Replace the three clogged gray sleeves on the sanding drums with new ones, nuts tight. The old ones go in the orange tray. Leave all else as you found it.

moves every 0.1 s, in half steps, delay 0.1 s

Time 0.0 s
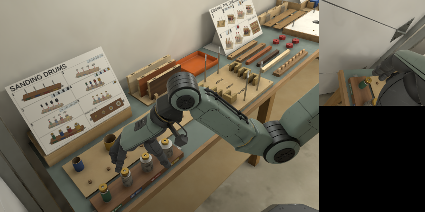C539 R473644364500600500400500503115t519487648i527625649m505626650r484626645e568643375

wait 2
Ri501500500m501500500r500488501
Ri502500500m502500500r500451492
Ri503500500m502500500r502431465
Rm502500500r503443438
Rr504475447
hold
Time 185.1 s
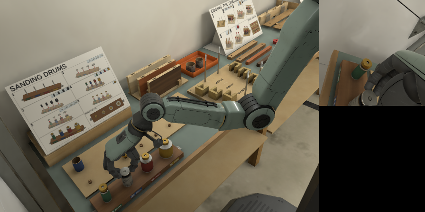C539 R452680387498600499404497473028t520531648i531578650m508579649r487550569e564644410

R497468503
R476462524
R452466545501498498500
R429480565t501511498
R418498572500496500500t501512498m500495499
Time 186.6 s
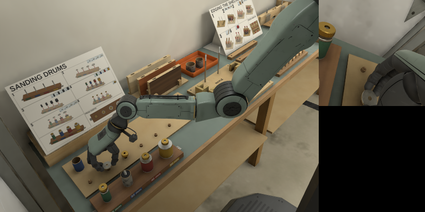C539 R430695407498600499405498470027t520532648i531578650m508579649r487551567e544635417

Rt500509498i499495499m500496499
Rt500503499i500497500m500498500
Rt500503500
Rt499493503i501502502m500501502r500497513
Rt499495503i501500501m500499502
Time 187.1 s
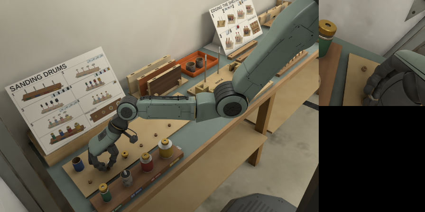C539 R430696407498600499405497470007t521545646i530570648m508572648r487551567e544635417

Rt499498502i500498501
Rt500504500i500495500m500496500
Rt500505500i500496500m500496500
Rt500505500i500495500m500496500
R499494502i500495500m500496500
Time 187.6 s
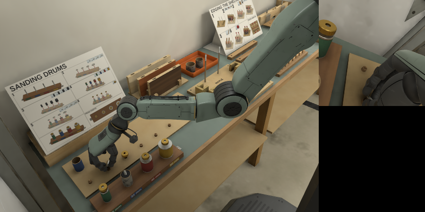C539 R430696407498600499405497470007t520543648i531567650m508570650r487548580e544635417

R496486507t500504500m500500501
R488486517t500504499i499498499m500498499r500500499
R479492525t501510497i499496498m500495498r500500497
R474498529t501514495i498493498m499492497r500500496
R472502527m499493497r500500496
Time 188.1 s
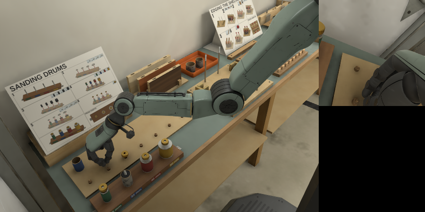C539 R427693411497600499405497470000t520549648i530562649m508566649r487548578e541633418

R479506520r500500497
R489512515i499494497r500500497
R498512508t501512496r500500497
R501510503m500494497r500501497
Rt500511496i498494498r500501497
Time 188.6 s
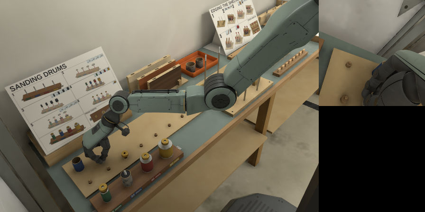C539 R422695416498600499405498470000t521551647i531561649m508564649r487549572e536629421

Rr500501497
Rr500501497
R501502498502496501500r500501498
R503498499501490503500r500502499
R503498499501484503500
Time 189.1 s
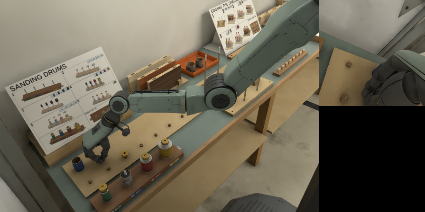C539 R422695416497600500405497469000t521551647i530561650m508564649r487550568e536629421

R503500499503482505500
R504500499504480508500
R506500500503478509500
R508500501503476511500
R508502501504476514500
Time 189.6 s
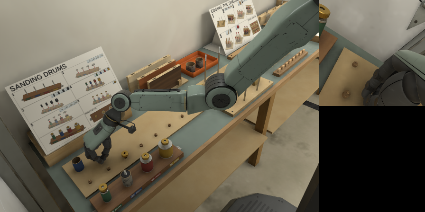C539 R423695415491600502412493452000t521551647i530561650m508564649r487552568e537630422

R509502499505476516500
R509500499505474518500
R510502501502474520500
R511504504502474521500
R511504504502474521500
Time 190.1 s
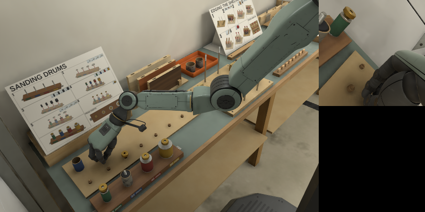C539 R425695415475597502428483432000t521551647i530561650m508564649r487552568e542633424

R511504504502474521500
R511506504499476523500
R511506506497476522500
R508506507498478520500
R506506506498480520500
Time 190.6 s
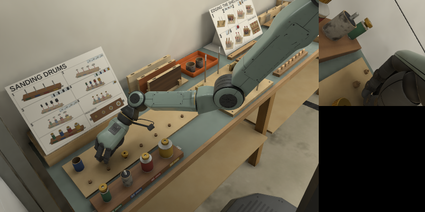C539 R427696416455589494452470418000t521551647i530561650m508564649r487552568e545635427

R506506506496484518500
R504504506496486513500t500512495m500495498
R503502503497490510500
hold
hold
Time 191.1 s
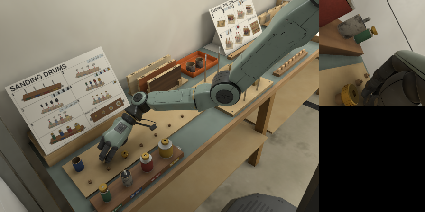C539 R428697417443581484470461413000t521551647i530561650m508564649r487552568e544633431

R500500500501500498500t500510497i499495498m499496499
Rt500504498i499498499m500498499
Rt500500499i500501500m501500500
Rt500499500m500501500
Ri500501500m500501500
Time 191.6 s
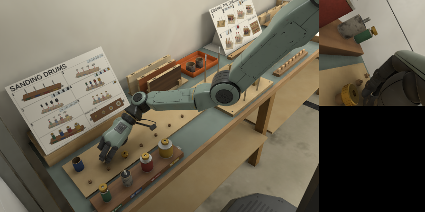C539 R428697417444581484469462413000t521549647i531562650m509565649r487552568e544633431

R500498500t500499500i500501500m500501500
Rt500498500i500503500m500503500
Rt500494500i500508500m500507500r500499502
R500498500t499488501i500515500m500512500r500498506
Rt499486501i500517500m500514500r500499506
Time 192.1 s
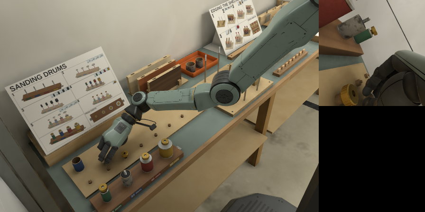C539 R428697417444581484469462413006t521544648i531568650m508571649r487551569e544633431

Rt499486500i500513500m500511500r500499507
Rt500489500i500509500m500508500r500499506
R504500499t500489500i500504500r500498505
R508500501t500490501
R511502504t501492501
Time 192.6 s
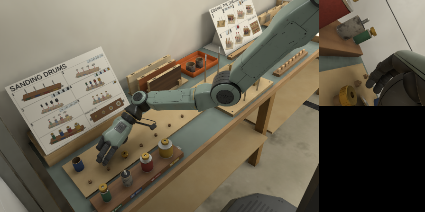C539 R429696417444581484469462413038t519528648i531585650m508586649r487548579e544633431

R513502504t502493501
R511500504
R510496503
R506482502
R502468501t502498501
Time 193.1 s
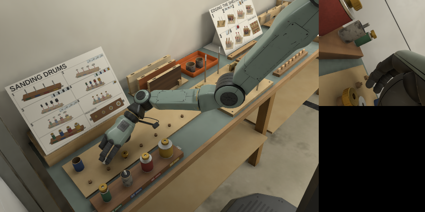C539 R431695418444581484469462413045t520522649i531585650m508586649r487548580e547635430

R497470501500506494500t500504500
R496482501500514487500t499506500
R492486498499518485500
R492486498497520482500
R494486498498524479500
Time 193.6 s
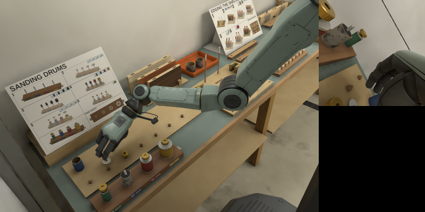C539 R430689418450586489457465417041t520526649i531585650m508586649r487548580e550637428

R494486500499526477500
R492486499499526477500
R492486499497528476500
R491486501497528476500
R492486499498528474500
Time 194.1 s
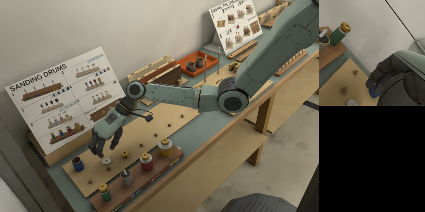C539 R429685418470595497430476432040t519526649i531585650m508586649r487548580e549637426

R492488499500528475500
R492492499499526477500
R493498502498524479500
R493498502498522480500
R494498500499518483500
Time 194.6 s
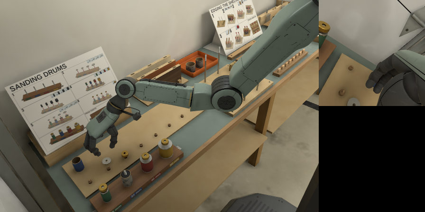C539 R428684419492600500412493452040t519526649i531585650m508586649r487548580e542633424

R494498500500514487500
R497500501500508494500
hold
R500500500500500500500
hold
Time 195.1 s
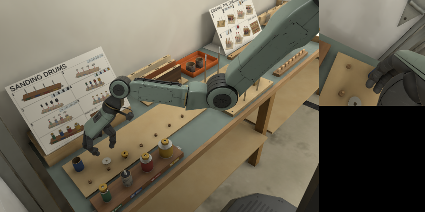C539 R427684419500600500408500460040t519526649i531585650m508586649r487548580e538631423

hold
Rt500496501i499506502m499495498
Rt500484502i497519503m498481485
Rt500471501i493529501m499468462
Rt500468498i492529497m500474452
Rt500477496i493519495m501488465
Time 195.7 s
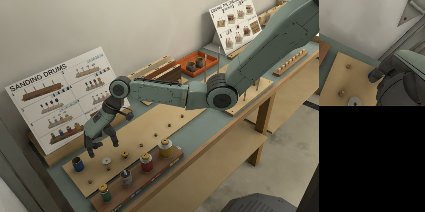C539 R427684419500600500408500460062t519503651i525611652m507557620r487548580e538630423

Rt500489497i496509497m501498480
Rm501500491
hold
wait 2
Rt500502501i499498501
Rt500509502i499490502
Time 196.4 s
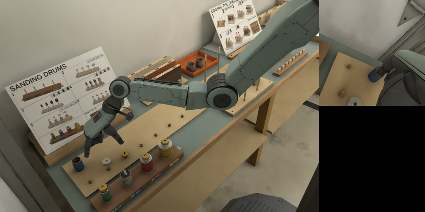C539 R427684419500600500408500460082t519487647i520625648m508552590r487548580e538631423

Rt501512501i500487501
Rt500511501i500487501
R500500500500502500500t500508500i500490500
Rt500504498i500490499
Rt500503498i500490493
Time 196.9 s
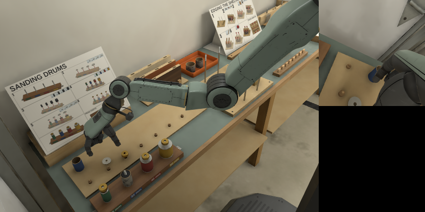C539 R427684419500600500408500461059t519502650i519608650m508552590r487548580e538631423

Rt500506500i501490488
Rt500508499i502491484
Rt500509495i502492487
R500500500500502500500t501510488i501497493
Rt502511482i501496498
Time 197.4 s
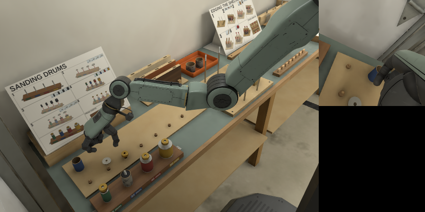C539 R427684419500600500408500461040t520512647i522590632m508552590r487548580e538631423

Rt502510486
R500506500t500505496i500499500
R500512500t499500502i500496499m500500499r500500499
R501516498499502502500t500498499i500499500m500501500r500501500
R499516497t501501496
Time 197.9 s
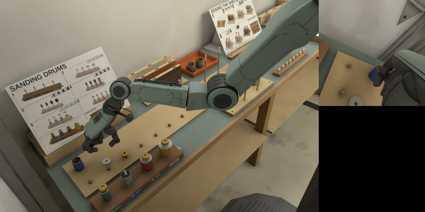C539 R427685418500600500408500462026t521524632i522586630m508552590r487548579e538631423

R499516497499504502500t501503497r500500501
R498514499t501504499
R501516498499504502500t500502499i500497499m500500499r500500499
R501516498499504502500t500501500i500501500m500499500r500500499
R501516498499504502500i500501500
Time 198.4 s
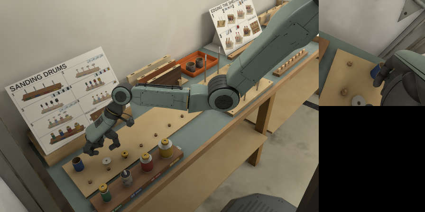C539 R427689418498600499406498465023t522527629i522585630m508553590r487548580e540632422

R501516498499504502500r500500501
R501516498500504500500
R498516499500504500500
R498514499
R499514497500504500500
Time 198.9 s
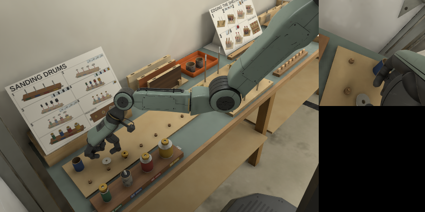C539 R427694417498600499405497468023t522527629i522585630m508552590r487549580e540632422

R501510498
R500502500
hold
hold
R497518503
R496536505
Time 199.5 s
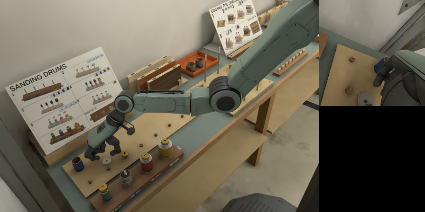C539 R427696417498600499405498470023t522527629i522585630m508552590r487549580e540632421

R497538503
R499530502
R500516500
hold
hold
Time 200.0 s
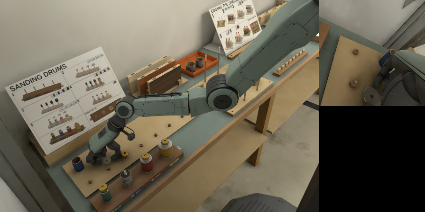C539 R426704418498600499405498470022t522527628i523585630m508552590r487549580e538631422

hold
Rt500503500i500497500
Rt500505500i500496500
Ri500496500
Ri500496501
Ri500496501
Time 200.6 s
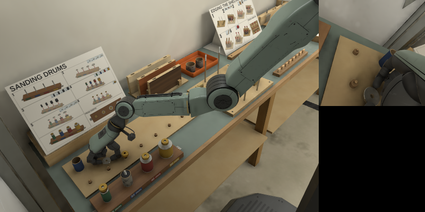C539 R426704418498600499405498470017t522531628i523582630m508552590r487549580e538631422

Rt500497500i500500501
R502504501t500500499i500499499m500500498r500500498
R502504501500502500500t500502499i500498498m500499496r500500496
Rt500504499i500496499
Rm500500496r500500496
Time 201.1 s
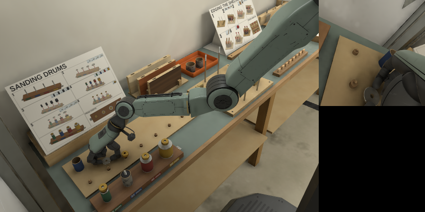C539 R426704418497600499404497471016t522531628i523580630m508552588r487549578e538631422

Rt500502500m500500496r500500497
Rm500500496r500500497
Rm500500496r500501497
hold
R500496500m500501498r500501497
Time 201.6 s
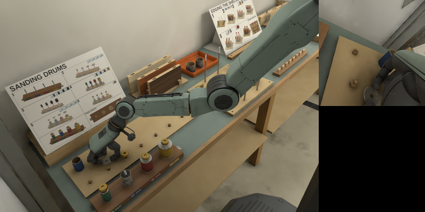C539 R426704418497600499404497471015t522532628i523580630m508551581r487549573e539631422

R502488501500498500500
R500482500m500501498r500501498
R500480500
R500480500
R502484501
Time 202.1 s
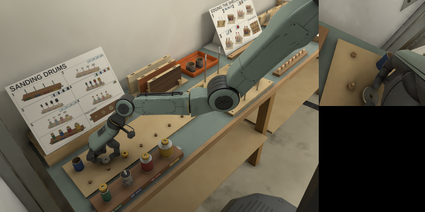C539 R426700418497600499405497470016t522532629i523580630m508553578r487551569e539631422

R500484500
R500486500
R500490500
hold
hold
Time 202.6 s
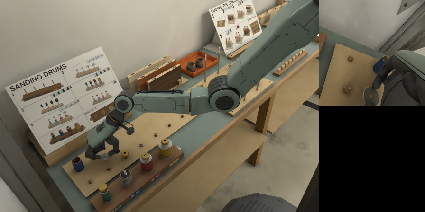C539 R426696418497600499405497470016t522532629i523580630m508553578r487551569e540632422

R507500477
R514502456
R517508453
R513514460
R507512477
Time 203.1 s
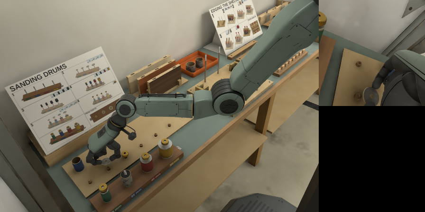C539 R428697411497600499405497470016t522532629i523580630m508553578r487551569e543634419

hold
hold
hold
R502502501500498500500
R502504501
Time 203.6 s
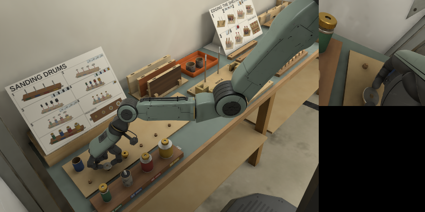C539 R429699408497600499405497470016t522532629i523580630m508553578r487551569e544634417

R500506500
R500508500
R500508500
R500506500
hold
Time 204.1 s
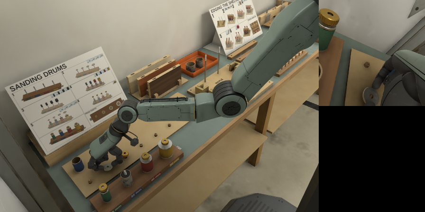C539 R429701408497600499405497469016t522532629i523580630m508553578r487551569e543634417

hold
hold
Rt500501499i500498499
Rt501500500i500499500
Rt500499500i500501500
hold
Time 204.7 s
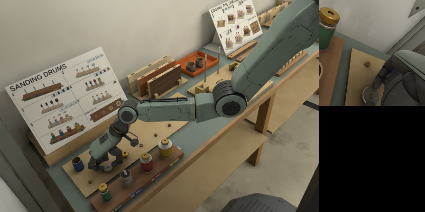C539 R429701408497600499405497469016t523531629i523580631m508553578r487551569e543634418

Rt500498500i500503500m500500501r500500501
R500498500t499495500i499506500m500499506r500498505
R500486500t499492500i499508500m500500507r500499506
R500470500m500500508r500499507
R502448501t500497500m500500506r500499505
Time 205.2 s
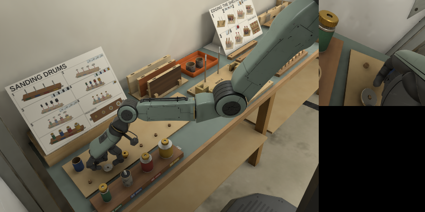C539 R429699408497600499405497469027t522524629i522587631m508552584r487549574e544634417

R502430501r500499504
R500418500
R500416500
R500422500
R500434500
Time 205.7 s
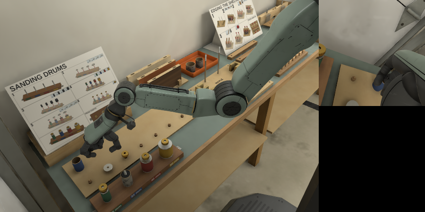C539 R429680408497600499405496469029t522523629i522589631m508552589r487548579e544635417

R500462500
R500488500
hold
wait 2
Rt501498504i500504506m499500505
Rt501490514i501515516m499503525
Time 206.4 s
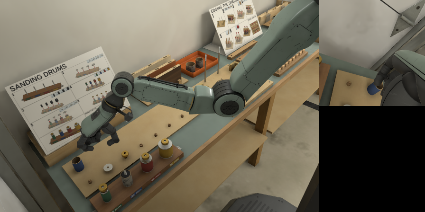C539 R429672408497600499405497469029t522523629i522589631m508552589r487548579e542633418

Rt499476519i504527518m498528549
Rt501469513i507528510m500564551
Rt498477504i506514503m502566531
Rt498489499i505507499m502540508
Rm501517500
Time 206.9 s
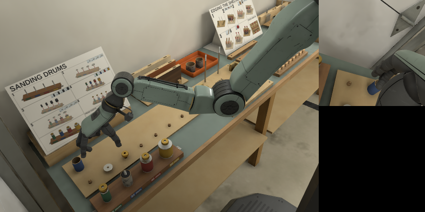C539 R429672408497600499405497469107t522490649i528623650m507609650r487548579e542633418

hold
Rt499503501i500498501m500497500
Rt499506501i500494501m500491500
Rt499509501i500491501m500489500
Rt500511500i500491500m500490500
